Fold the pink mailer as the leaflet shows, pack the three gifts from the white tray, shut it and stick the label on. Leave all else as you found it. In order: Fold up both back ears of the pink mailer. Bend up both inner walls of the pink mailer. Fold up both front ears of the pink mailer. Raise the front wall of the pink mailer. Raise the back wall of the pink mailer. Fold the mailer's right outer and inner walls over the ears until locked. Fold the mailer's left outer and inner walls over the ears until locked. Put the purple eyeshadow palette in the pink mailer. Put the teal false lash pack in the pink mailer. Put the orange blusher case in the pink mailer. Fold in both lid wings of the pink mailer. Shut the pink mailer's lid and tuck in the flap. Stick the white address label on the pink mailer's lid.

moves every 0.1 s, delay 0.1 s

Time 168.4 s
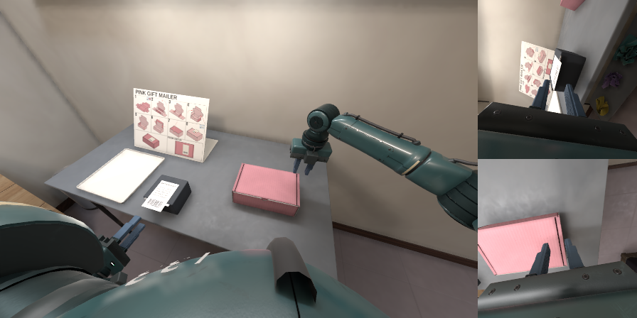C544 R555609345500600500597500476030e599557283 L423620306527514595496599486030e371549266 E514544

hold
R500500500 L503502513500500500494
R500500500500500500500 L507503525
L508502528
L507501524500500501500
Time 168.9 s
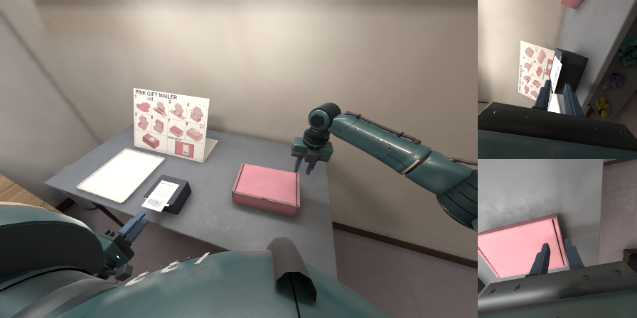C544 R555609345500600500597500475030e599557283 L425621313527514595497599487024e371550267 E514544

L505500518
L503500513
L502500507
L501500502
hold
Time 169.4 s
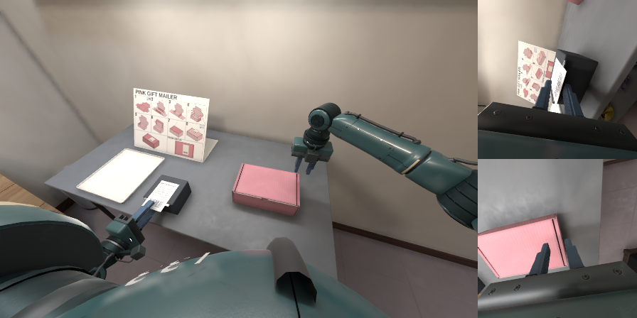C544 R555609345500600500597500475030e599557283 L427621320527514595496599487024e372551268 E514544

L500500500500500500476
hold
hold
hold
hold
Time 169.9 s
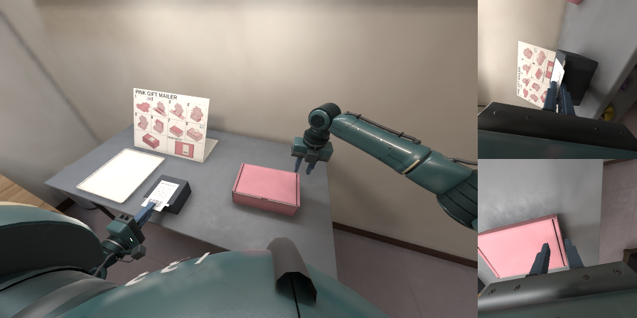C544 R555609345500600500597500475030e599557283 L427621321527514595496599487000e372551268 E514544

hold
hold
hold
hold
hold
L500501499
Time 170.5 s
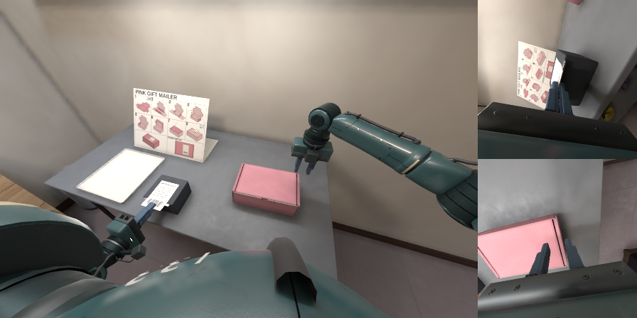C544 R555609345500600500597500475030e599557283 L427621321527514595495599487000e372551268 E514544

hold
hold
L500497499
L500493499
L499489499
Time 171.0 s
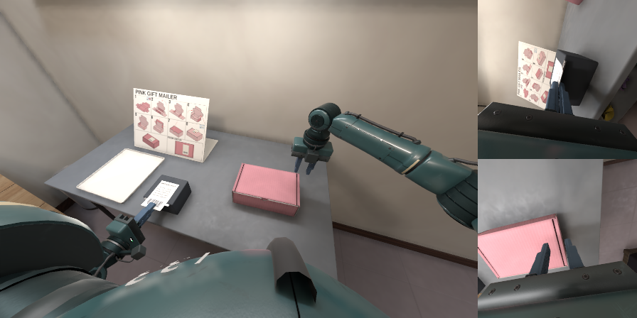C544 R555609345500600500597500475030e599557283 L427620320527514595496599487000e371550268 E514544

L499486499
L499482497
L499479495
L498478494
L501478495
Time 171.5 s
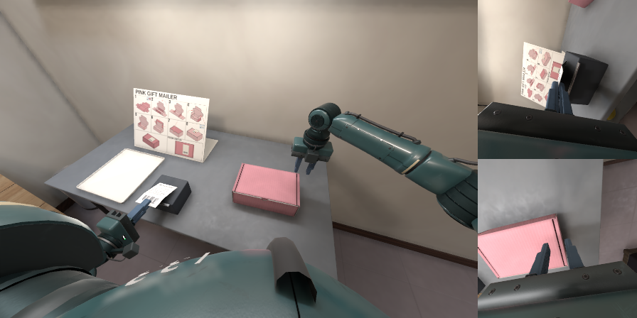C544 R555609345500600500597500475030e599557283 L427611318527514595496599486000e370540264 E514544

L515484504
L531492517
L544501530
L552507537e513548529
L558506535500499500500e522552538
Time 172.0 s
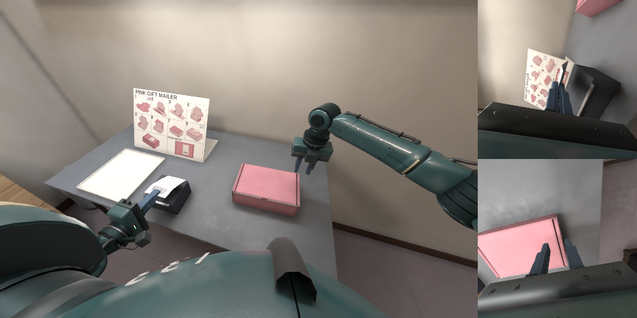C544 R555609345500600500597500475030e599557283 L441607327527514595496599487000e373551271 E514544

L561503531
L564499523500500500500
L566495516
L566492510e551540536
L567492506500499500500e557537534
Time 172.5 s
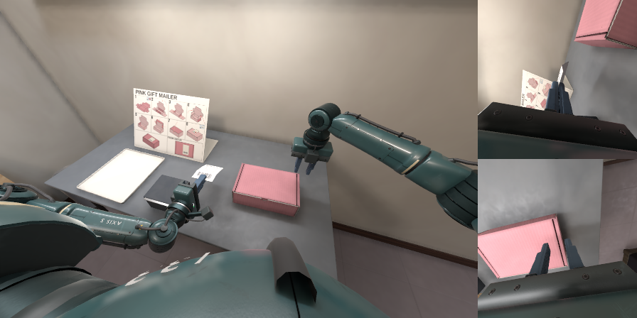C544 R555610345500600500597500475030e599557283 L476606341526514596496599487000e394577292 E514544

L568494501e562535527
L568497497e565531519
L567501494e567527512
L563504492e564522506
L551507491500500500500e552516500
